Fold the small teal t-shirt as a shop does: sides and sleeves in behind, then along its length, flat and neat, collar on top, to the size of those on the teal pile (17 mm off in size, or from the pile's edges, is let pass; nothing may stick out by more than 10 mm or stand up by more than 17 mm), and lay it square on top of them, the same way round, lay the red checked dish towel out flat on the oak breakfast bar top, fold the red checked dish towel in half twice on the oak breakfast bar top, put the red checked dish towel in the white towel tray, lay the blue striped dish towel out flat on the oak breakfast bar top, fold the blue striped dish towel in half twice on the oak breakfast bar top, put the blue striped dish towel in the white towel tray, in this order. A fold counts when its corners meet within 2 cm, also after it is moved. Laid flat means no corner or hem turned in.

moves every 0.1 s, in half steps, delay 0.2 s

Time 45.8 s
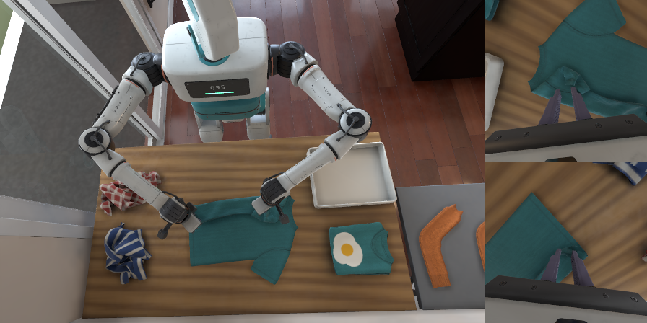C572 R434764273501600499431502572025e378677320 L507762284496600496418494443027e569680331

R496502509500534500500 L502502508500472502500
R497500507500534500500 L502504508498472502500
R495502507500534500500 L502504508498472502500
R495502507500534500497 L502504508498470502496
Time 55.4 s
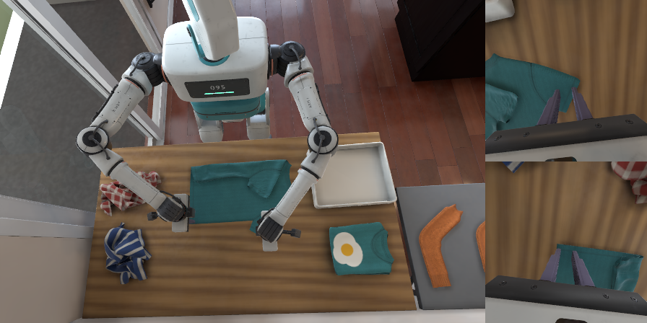C572 R430769274501600501496499600028e376677321 L506769259500600501503501400030e547686321

R500518500 L502518498
R500520500 L500520500
R500518500 L500518500
R500510500 L500510500
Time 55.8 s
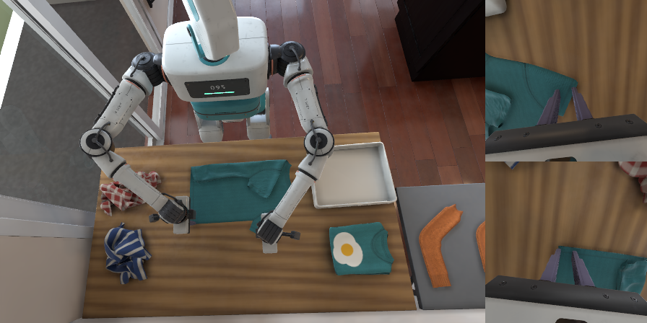C572 R430773274501600501496499600028e377679321 L506773258500600500503500400030e545689321

L500504500
hold
hold
R500504502500500500492 L500504502500500500492
R499504506500500500490 L501504504500500500490
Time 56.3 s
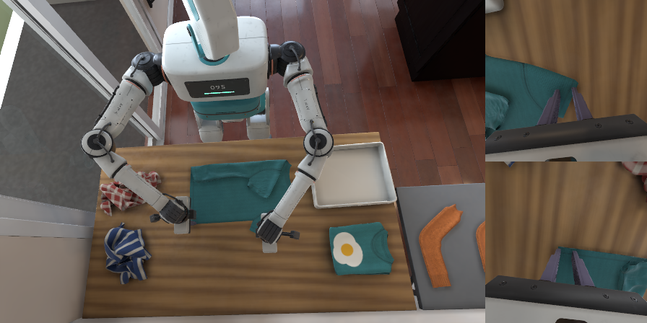C572 R430774274501600501496499600028e377680320 L506774258500600500503500400030e544690321

R499504506500500500490 L499504506502500500490
R499504506 L500504508
R499504506500500500490 L500504508
R500506508500500500491 L502504508500500500490
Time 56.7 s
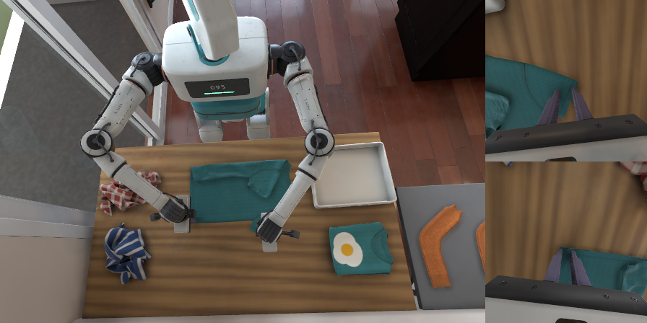C572 R430774275500600501496499600018e377680321 L506774259500600500503500400021e545690321

R499506506500500500497 L500504508500500500490
R497504507 L500504508502500500490
R498506509502500500495 L499504506
L499504506500500500495
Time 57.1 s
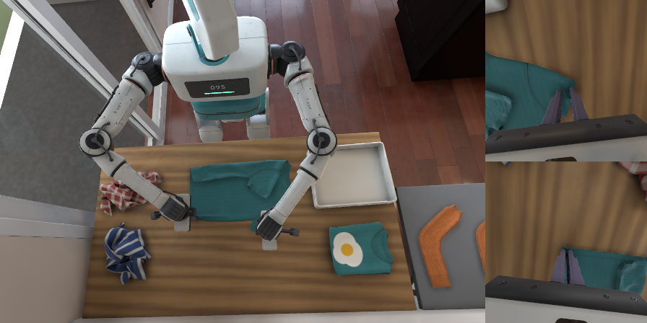C572 R430774276500600500496500600005e376680321 L506774261500600500503500400010e547689321

R499506506 L501504506500500500495
hold
hold
hold
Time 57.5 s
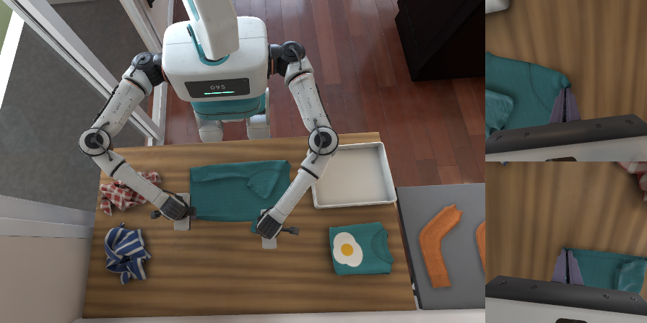C572 R430774277501600500496500600003e375680321 L506774261500600499503499400003e548689322

R497500507496500501500 L500488518498500500500
R499496513490500500500 L500472535496500499500
R499490515489500498500e482480510 L499462539494500499500
R499488513489500498500 L499460541494500499500
R499488513490500500500 L499462539494500499500
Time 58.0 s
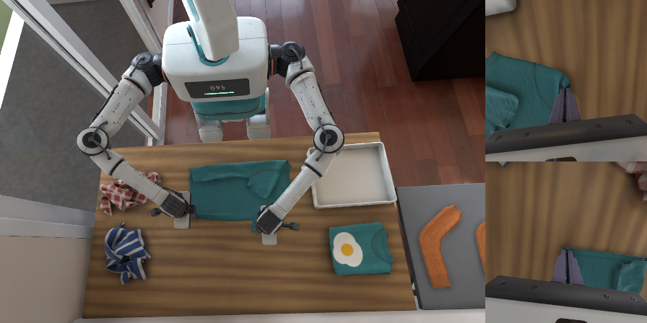C572 R430774278500600497496503600003e374678322 L506771265500600498503498400003e553686323

R501488512488500501500 L499464539494500499500
R501488512487500499500 L499464539494500501500
R499488513489500498500 L499462539494500501500
R498488511490500500500 L499462539494500499500
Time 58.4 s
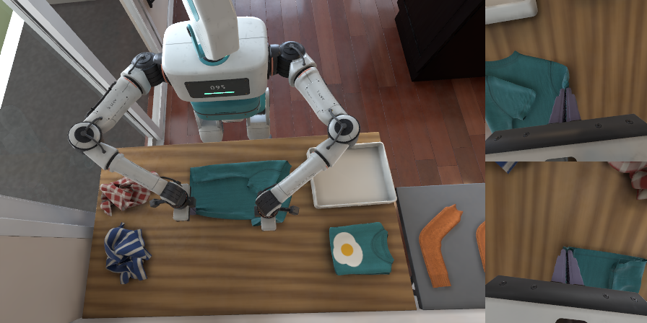C572 R430771281501599488496512599003e370674324 L506763274501600492503492400003e561679327

R500490510490500500500 L499462539494500499500
R501490512490500500500 L499464539494500499500
R499490513487500499500 L499466539494500499500e518472518
R497494515479500498500 L498482546492500500500
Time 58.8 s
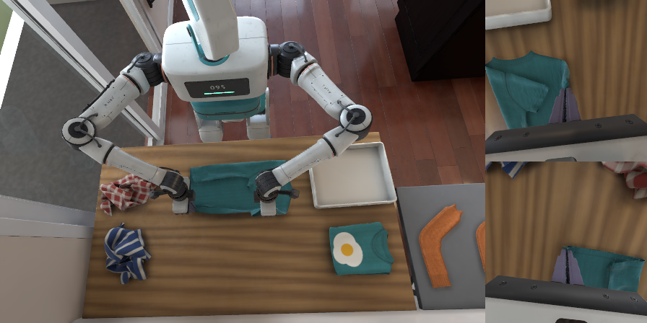C572 R430769283501598480496520598003e367672327 L505754283500599486503486401003e568674332

R500498518473500500500 L497500550490500500500
R502502516477500499500 L499516543490500500500
R500504510485500499500e495500503 L499524533492500500500
R498508509487500499500 L498528529494500499500
